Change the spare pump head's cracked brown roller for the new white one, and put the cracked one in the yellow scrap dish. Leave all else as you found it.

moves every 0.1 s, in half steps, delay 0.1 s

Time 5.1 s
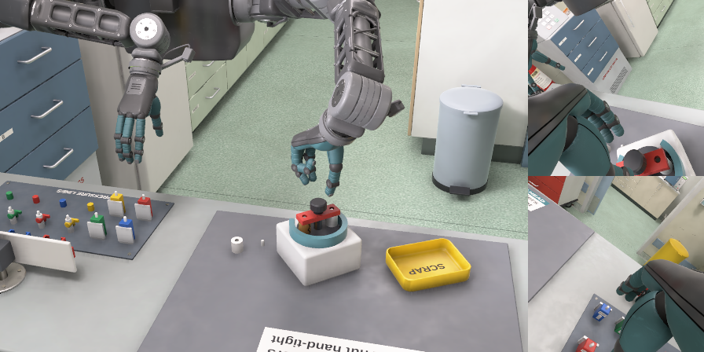C530 R435644534500600500473500404096t515488623i521606624m504606625r487607622e354580580 L519641486500600501560501420039t515480625i523426626m506426625r490460566e534575549

Re497516504 Le501518504
Re497516506 Le499520504
Re499520506 Le499524504
Re499522506 Le497526504
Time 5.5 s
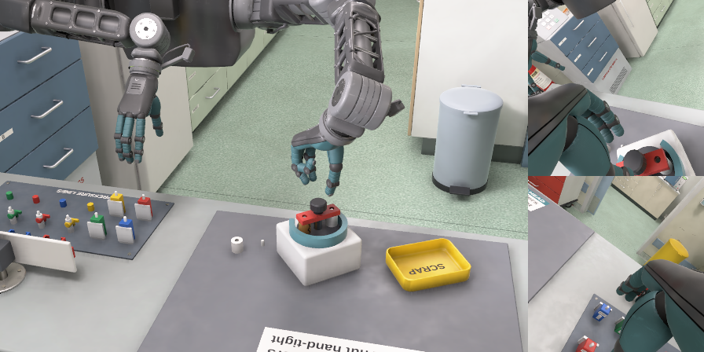C530 R435644534500600500473500404096t515488623i521606624m504606625r487607622e354583581 L519641486500600500560500420039t515480625i523426626m506426625r490460566e534578550

Re499522506 Le497526504
Re499522506 Le496526503
R500500500e499522506 Le496524503
Re499518504 L500500500e496522501
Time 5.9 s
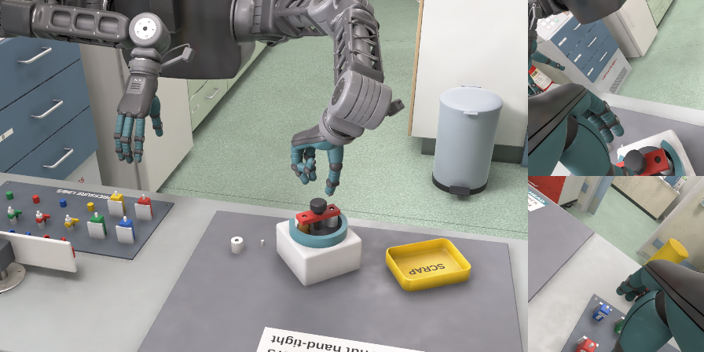C530 R435644534500600500473500404096t515488623i521606624m504606625r487607622e354587582 L519641486500600500560500420039t515480625i523426626m506426625r490460566e534584551

R500500500e500512502 Le498516502
Re500508502 L500502500
L500502500
hold
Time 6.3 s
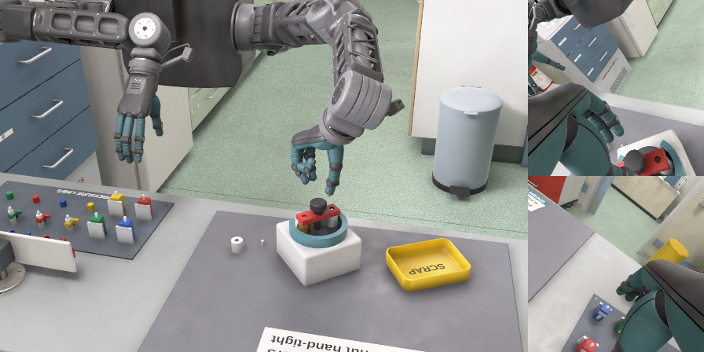C530 R435644534500600500473500404096t515488623i521606624m504606625r487607622e354591582 L519641486500600500560500420039t515480625i523426626m506426625r490460566e533588551

hold
hold
L500516500498500500500
L500532500e514514502
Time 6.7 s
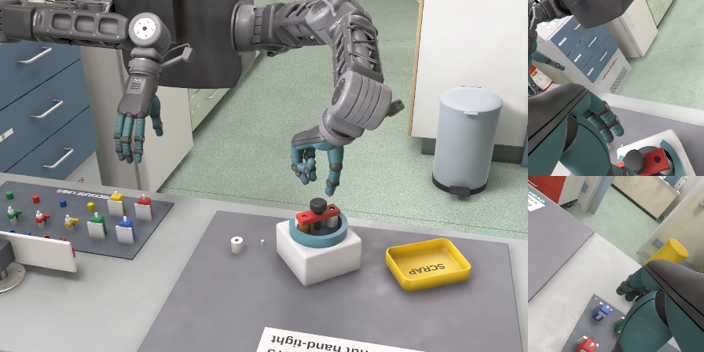C530 R435644534500600500473500404096t515488623i521606624m504606625r487607622e354590582 L519641486500600500560500420039t515480625i523426626m506426625r490460566e533588551

L502542500
L502542498
L500534498
L500526500t500493500i500507500m500505500
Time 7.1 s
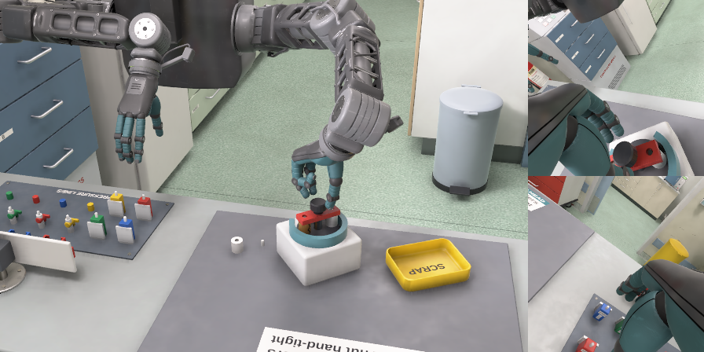C530 R435644534500600500473500404096t515488623i521606624m504606625r487607622e354590582 L519649486500600500560500420039t515480625i523426626m506426625r490460566e535591551

L500514500
Lt500493500i500507500m500505500
L500502500t500495500i500505500m500505500
Lt500499500i500503499m500501500
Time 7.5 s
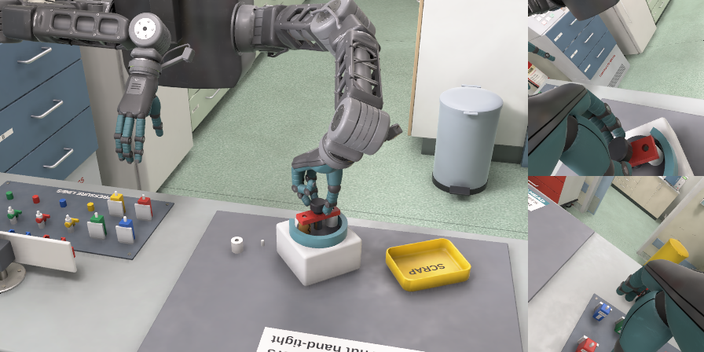C530 R435644534500600500473500404096t515488623i521606624m504606625r487607622e354590582 L519652486500600500560500420025t515473625i524433626m506432626r490460566e535592551

Lt501490497i500507498m500504498r500500499
Lt502481494i499511497m500507497r500500497
L502500498500492500500t502479493i498512496m500509496
L502500500500450500500t502479493i498513496m500509497r500500497
L502500500498406500500t502482494i498512496m500508497r500500497
L502500500498378500500t503479493i498513496m499509497
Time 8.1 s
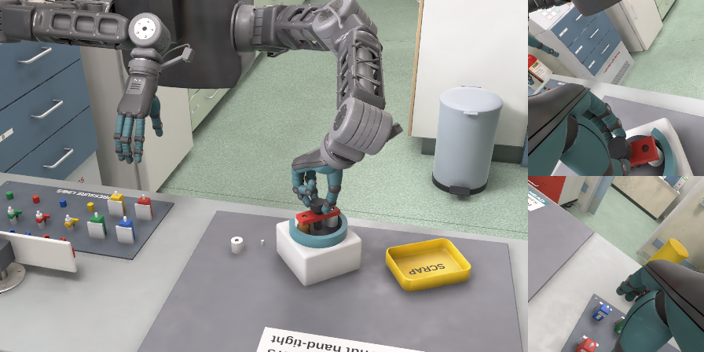C530 R435644534500600500473500404096t515488623i521606624m504606625r487607622e354590582 L519652486500600500570500428022t514470624i524434626m506433624r490460563e538591552

L500500500500372500500t504476492i498515496m499511496r500500497e605478593
L500502500500374502500t504474490i497517495m499513495r500500497
L498502498498378502500e576482595
L498502498498380502500t503476491i497515495m500511496r500499497
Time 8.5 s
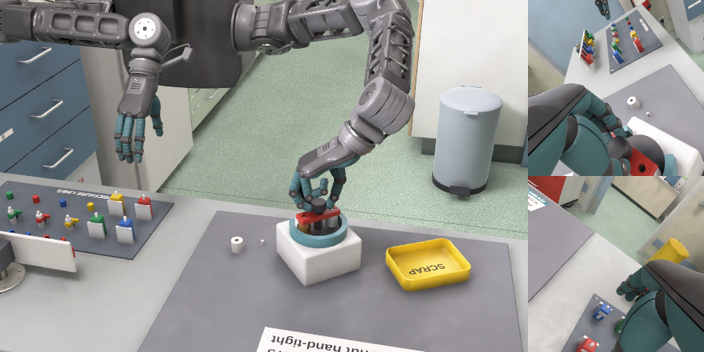C530 R435644534500600500473500404096t515488623i521606624m504606625r487607622e354590582 L520652486501600500600499505022t515470624i524434626m506433624r490460560e559587570

L496504497498382500500t502478492i498514496m500509497e515436569
L498504498500394500500t502479492i498513496m500507497
L502502498498406500500t502479493i499511497m500506498r500499499e429374521
L504502499498414500500i498510497m500505498e397372504
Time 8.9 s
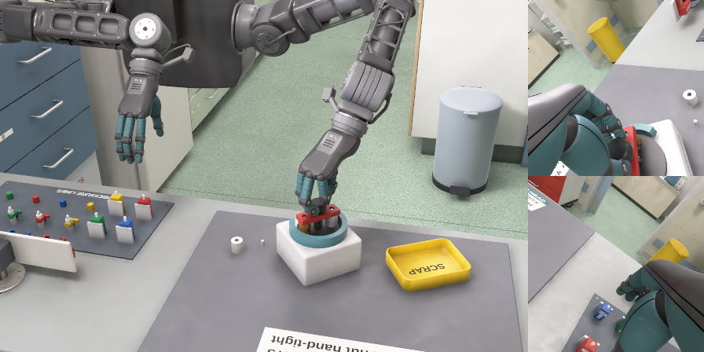C530 R436644534500600500473500404096t515488623i521606624m504606625r487607622e354590582 L519652486501600500566499575022t515472624i524435625m506435624r490459557e563576584

L504502499498428500500t503477492r499499499e388394493
L504500499498446500500m500506498e401428489
L504502499500458498500e429456489
L504502497500464498500t503476492i498512496m500507497r500499500e463480493
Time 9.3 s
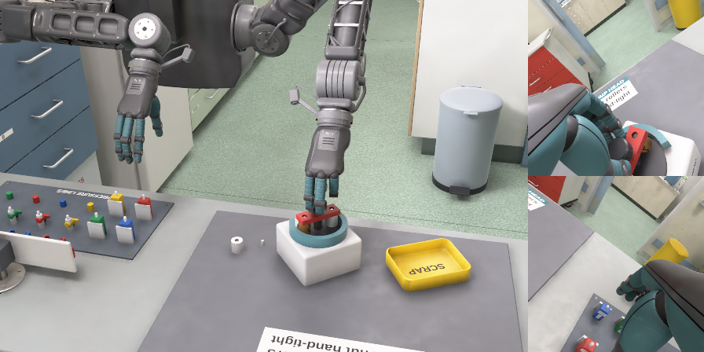C530 R435644534500600500473500404096t515488623i521606624m504606625r487607622e354590582 L519652486500600499522501598022t515472624i524435625m506435624r490457556e543555584

L504502497500464498500t502475491i498513496m500508497e486494496
L504500497500464498500e495498495
L504500497500464498500e493498493
L504500497500456498500e491500491
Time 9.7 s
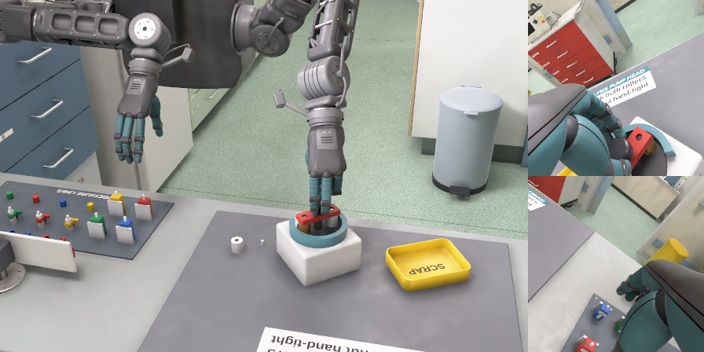C530 R435644534500600500473500404096t515488623i521606624m504606625r487607622e354590582 L519652486500600500497500600022t515472624i524435625m506435624r490457556e539552583

L504500497500434498500e488506482
L504500497498416498500t503476492i498512496m499507497e494518469
L504500497498400498500e504536454
L504500497498386498500e509558435
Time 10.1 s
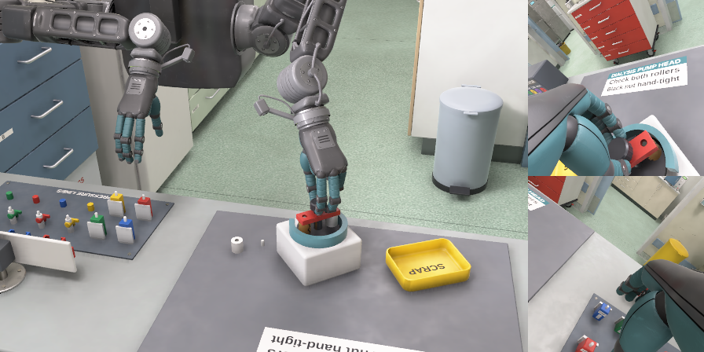C530 R435644534500600500473500404096t515488623i521606624m504606625r487607622e354590582 L518652486499600500449500586022t515472624i524435625m506435624r490457556e538555577

L504500497500376498500t503477492i498511497m500506498e507578420
L504500497500374498500e501592415
L504498497500372498500e484590419
L506498499500372498500t505478493i499510497
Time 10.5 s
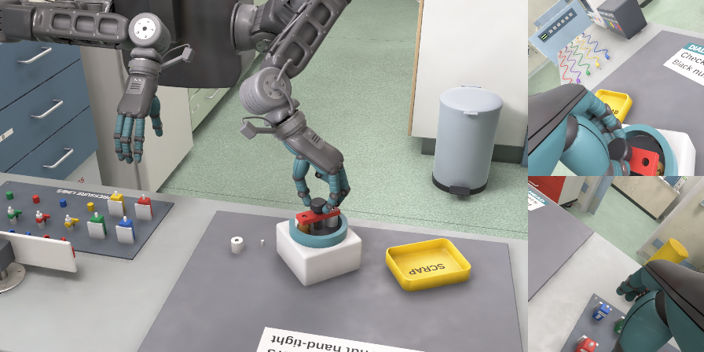C530 R435644534500600500473500404096t515488623i521606624m504606625r487607622e354590582 L518652486499600499404499529022t513472624i523436625m506435624r490457556e539567566

L504500499500394498500t502489498i499505499m500503499
L504500499500426498500t501500500i500499500m500499500
L504498499502488500500t501502500i500497500m500498500
L504500501502556500500t502504500i500495500m500496500
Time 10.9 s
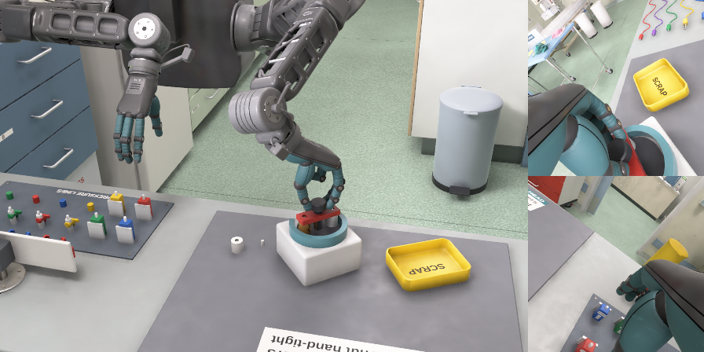C530 R435644534500600500473500404096t515488623i521606624m504606625r487607622e354590582 L519652486500600499411499455025t512474624i523435625m506434624r490457556e531577555

L504500501500602498500t502505500i500493500m500494500r500501503
L502502502500618498500t502504500i500495500m500496501r500502506
L500502502502620500500t502503500r500503507
L498500502502618500500r500502506
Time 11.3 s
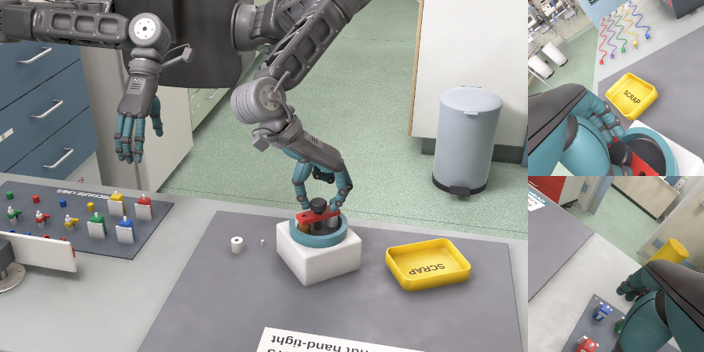C530 R435644534500600500473500404096t515488623i521606624m504606625r487607622e354590582 L520652486500600499401500512036t514479624i524429625m506428625r490458558e540573562

L498500500500618500500t500499500r500501504
L498502500500618500500r500500503
L500502502500612500500
L500500502500602502500
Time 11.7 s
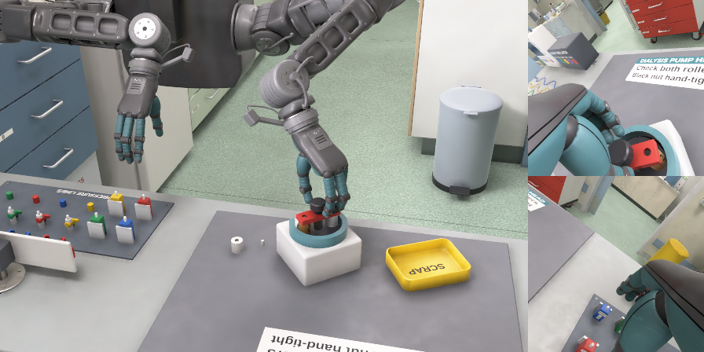C530 R435644534500600500473500404096t515488623i521606624m504606625r487607622e354590582 L519652486500600500443500582036t515479624i524428625m506428625r490460565e560579576

L500500500500596502500
L500500498500590500500m500499500
L500500498500584500500
L500498500500582500500
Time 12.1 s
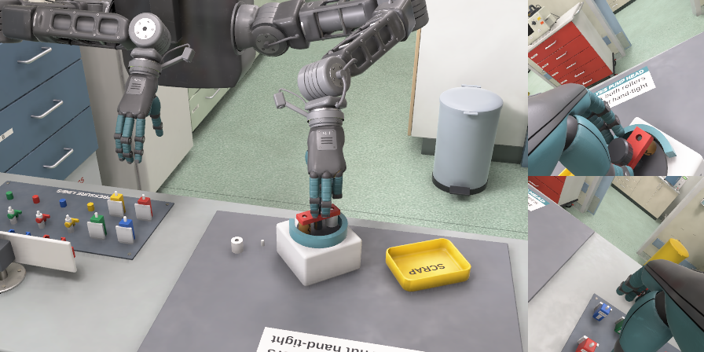C530 R435644534500600500473500404096t515488623i521606624m504606625r487607622e354590582 L519652486500600500508500600036t515479624i524428625m506428625r490460566e572593586

L502500500500582500500
L502500500500582500500
L502500500500584500500
L500500500500586500500
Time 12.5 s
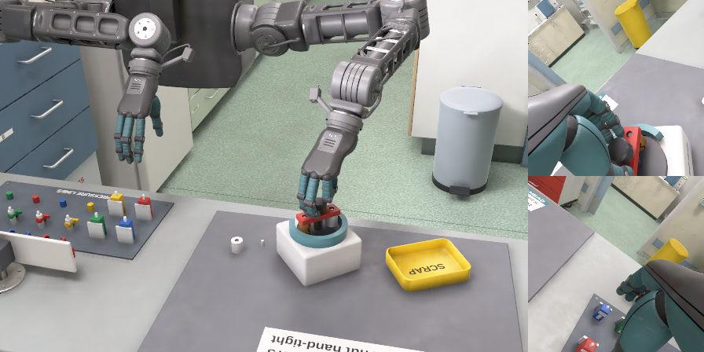C530 R435644534500600500473500404096t515488623i521606624m504606625r487607622e354590582 L519652486500600500560500580036t515479624i524428625m506427625r490460566e573598586

L500500500500588500500
L500498500500596500500
L498498500500608500500
L498498498500616500500
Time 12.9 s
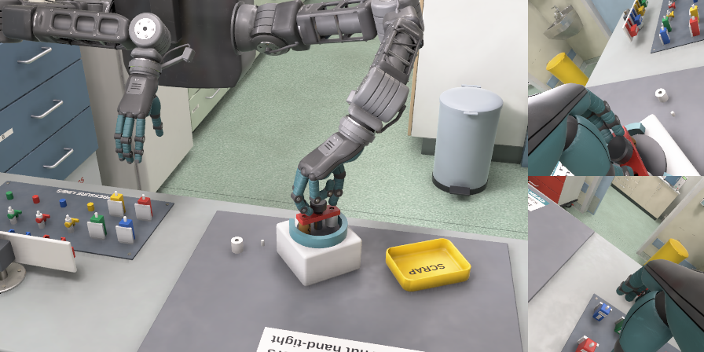C530 R435644534500600500473500404096t515488623i521606624m504606625r487607622e354590582 L520652486501600500595499530036t515479624i524428625m506427625r490460566e566594576

L498498498500618500500t500499500i500501500m500501500
L498500500500620500500t500496500i500505500m500505500
L498500500500620500500
L500500500500590500500t500496500i500505500m500505500e416504447
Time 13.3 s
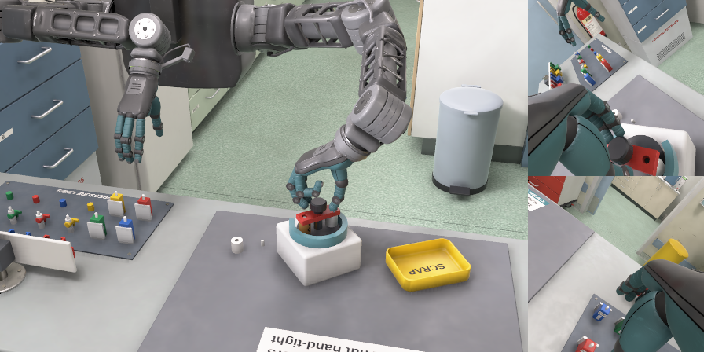C530 R435644534500600500473500404096t515488623i521606624m504606625r487607622e354590582 L519651486500600499587500451034t515478624i524429625m506429625r490460566e548593558

L500498500500544498500t500496500i499500500m500505500
Li500499500
L504500501500502498500t500499500i500501500m501500500
Lt502482495i499511497m500509496r500500499
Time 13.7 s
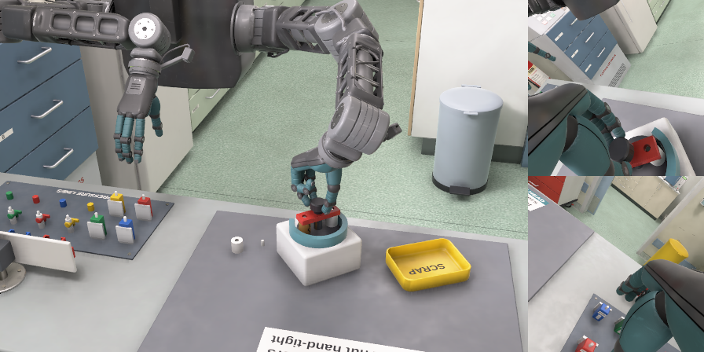C530 R435644534500600500473500404096t515488623i521606624m504606625r487607622e354590582 L519651486500600499560500420026t515474624i523431625m506434626r490460566e537594551

L502500500t504467486i498519494m500517492r500500497
Lt505460481i497522492m499521490
Lt504468487i498517495m499516493r500500497
L504500501500488500500i498518494m499517493r500500497
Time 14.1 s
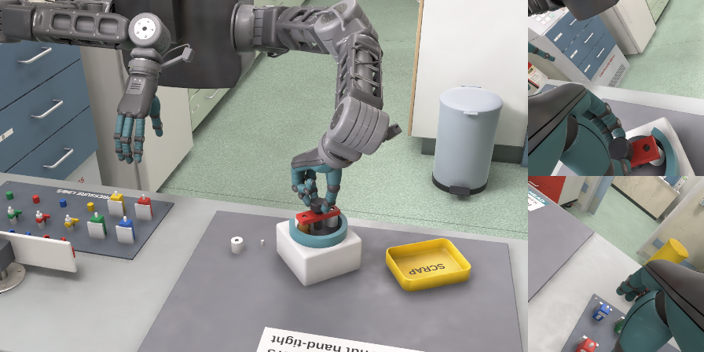C530 R435644534500600500473500404096t515488623i521606624m504606625r487607622e354590582 L519652486500600499560500420022t515471624i524434625m507435625r490460563e537594551

L504500501500446498500
L504500501500402498500t503474490i498515495m500514494r500499497
L504502501500378500500t503479493i497512497m499511496r500499497
L504502503498372502500t503482494i497511497m499510496
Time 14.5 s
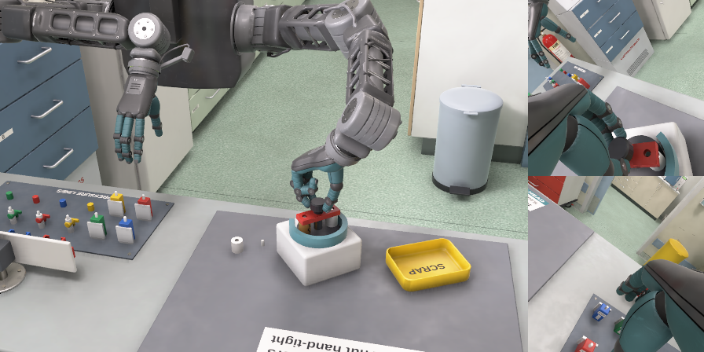C530 R435644534500600500473500404096t515488623i521606624m504606625r487607622e354590582 L519651486501600500583499444021t514471624i525434625m507435625r490459560e545593556

L502502502498378502500t504485496i498509498m499509497r500499497
L500504500500384502500t503488497i499509498m500508498e579506591
L500504500500396502500m500509497r500499498
L500504500500404500500m500508497r500499499
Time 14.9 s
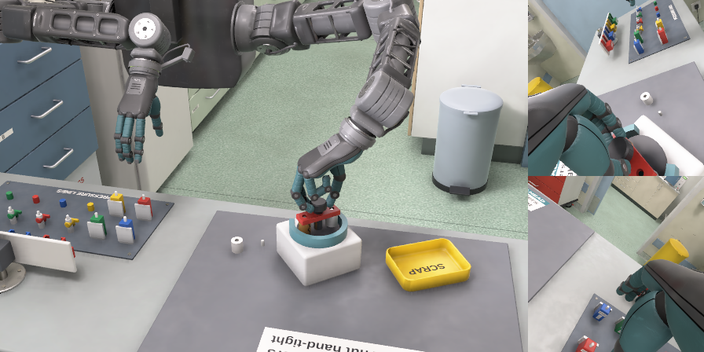C530 R435644534500600500473500404096t515488623i521606624m504606625r487607622e354590582 L519651486501600500597499525023t515471624i524434625m506435625r490458557e565592575

L500504502498410500500t502486496i498508498
L498504500498416500500t502485496
L500504500498422500500t502483495i498509497m499508497e491438525
L500504500500424500500t502481494
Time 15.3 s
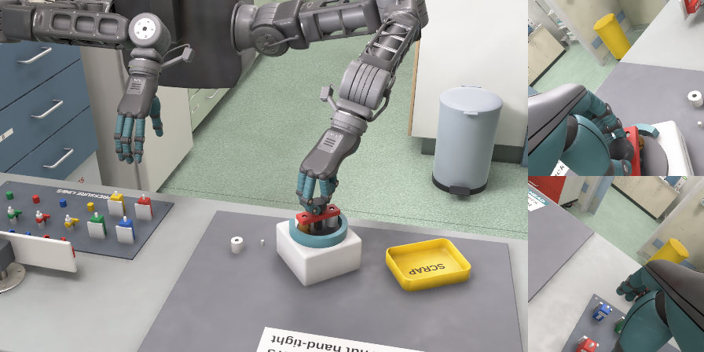C530 R436644534500600500473500404096t515488623i521606624m504606625r487607622e354590582 L519651486500600500558500582023t515473624i524435625m506436625r490457556e570588586

L502504500500424500500t503479493i499509497m499509497
L502502500500424500500t503477492i498510497e422382492
L502502500498426500500t503474491i498512497m500510496
L502502500498426500500m500511496e436440477
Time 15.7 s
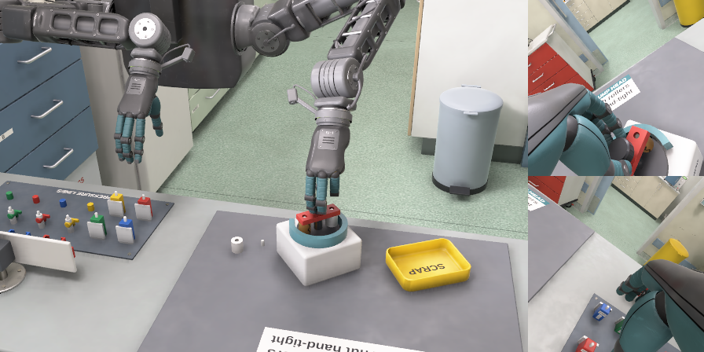C530 R435644534500600500473500404096t515488623i521606624m504606625r487607622e354590582 L519651486500600500509500600022t516472624i524435625m505436625r490457556e557565585

L502502498500414500500e468490470
L502502498500402500500t503476492i498511496m500510496e478514455
L502502498498390498500t503479493i499510497m500508497e468522439
L503502496498380498500t502482495i499508498m500506498e458530424
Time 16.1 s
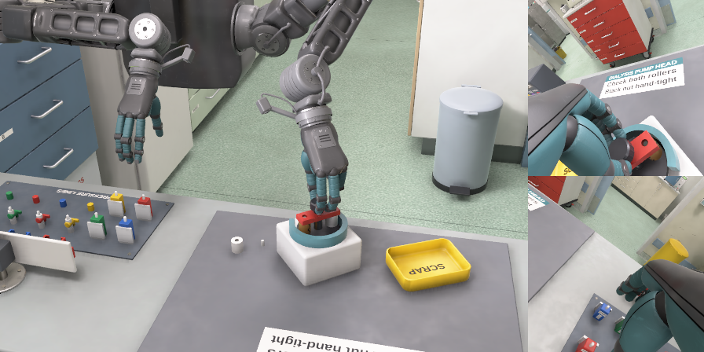C530 R435644534500600500473500404096t515488623i521606624m504606625r487607622e354590582 L519651486499600500450500587022t515473624i524435625m506437625r490457556e550565577

L503500496500374498500t502483495i499506498m500505498e452542417
L502500498500372500500t503484496i499505499e445546416
L504500499500372498500t504485496i499504499m500504498
L504500499500372498500
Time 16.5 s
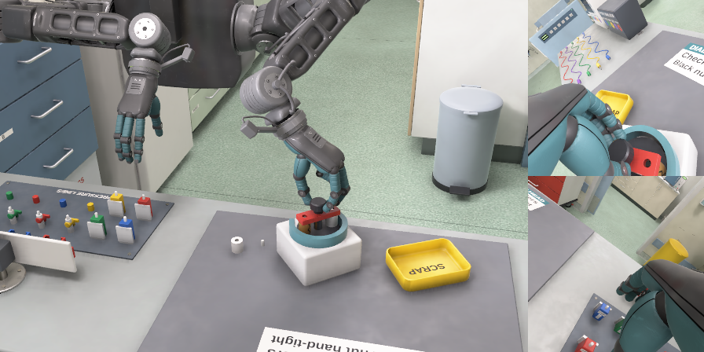C530 R435644534500600500473500404096t515488623i521606624m504606625r487607622e354590582 L519651486499600499404499529023t513474624i524436625m506437625r490457556e543571565

L502500498500394498500t502493498i500502499m500502499
L502500498500428500500t501500500i500499500m500500501
L504500499500490500500t500503500i500498500m500498500
L504500499500556500500t501504500i500495500m500496500
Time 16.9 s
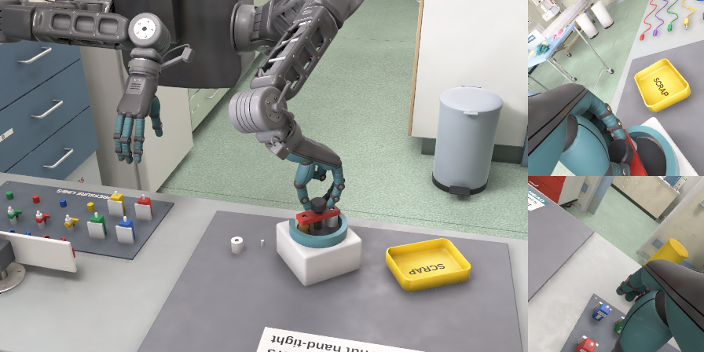C530 R435644534500600500473500404096t515488623i521606624m504606625r487607622e354590582 L519651486500600499410500456025t512475624i524436625m506435625r490457556e531576555

L502500500500600500500t502505500i500494500m500492499r500501503
L500502502500616500500i500494500m500493500r500501505
L500502502500618500500t502502500m500496500r500501505
L500500500500618500500t501499500r500501506
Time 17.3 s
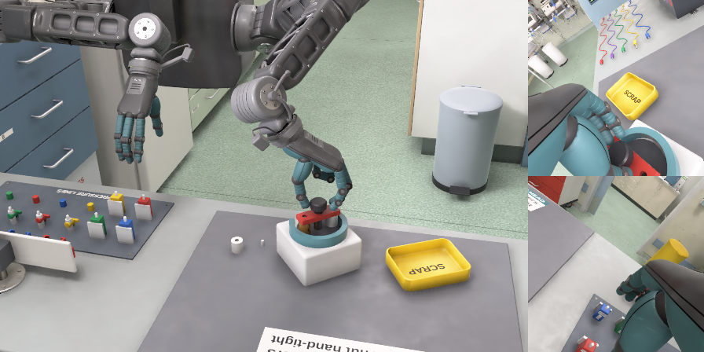C530 R435644534500600500473500404096t515488623i521606624m504606625r487607622e354590582 L520651486500600499401500512036t514480624i524430625m506429625r490458558e540573562

L498500500500618500500r500501505
L498500500500618500500r500501504
L498502500500612500500
L500502500500604500500r500501501
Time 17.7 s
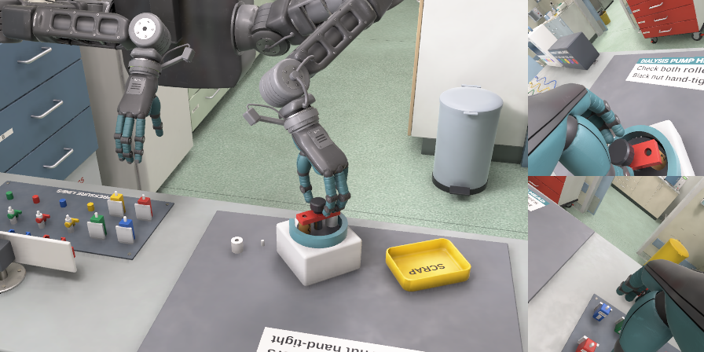C530 R435644534500600500473500404096t515488623i521606624m504606625r487607622e354590582 L519651486500600500451500587037t515479624i524428625m506428625r490459565e564582580

L500500500500596500500
L500500500500590500500
L502500500500584500500
L502500500500582500500e513530510
